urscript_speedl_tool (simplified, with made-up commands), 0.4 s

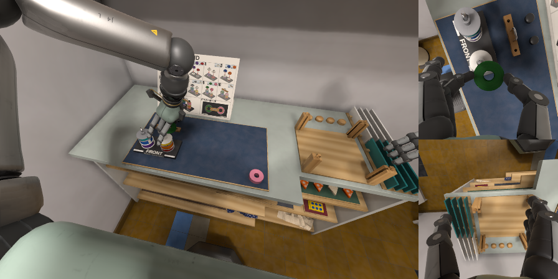R 576 356 232, 0 100 0, -98 0 20, 126, tips 0 -75 145, 23 74 147, 0 74 147, -23 74 147. L -157 441 436, -28 94 19, 55 0 83, 49, tips 0 35 145, 23 -79 145, 0 -31 146, -23 -79 144. Base. Head 12 50. Camera 596, 0 77 64, 100 0 0

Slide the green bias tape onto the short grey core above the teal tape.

right: speedl(in_tool([0.000, -0.001, 0.000, 0.00, 0.00, 0.00]), a=5)
right: rq_move(0)
right: set_thumb([0.000, 0.000, 0.000])
right: set_index([0.000, 0.000, 0.000])
right: set_middle([0.000, 0.000, 0.000])
right: set_ring([0.000, 0.000, 0.000])
left: speedl(in_tool([0.187, -0.096, 0.068, 0.06, -0.01, -0.16]), a=5)
left: rq_move(185)
left: set_thumb([0.000, 0.000, 0.000])
left: set_index([0.000, 0.000, 0.000])
left: set_middle([0.000, 0.000, 0.000])
left: set_ring([0.000, 0.000, 0.000])
set_base([0.000, 0.000, 0.000])
set_head([0.00, 0.00])
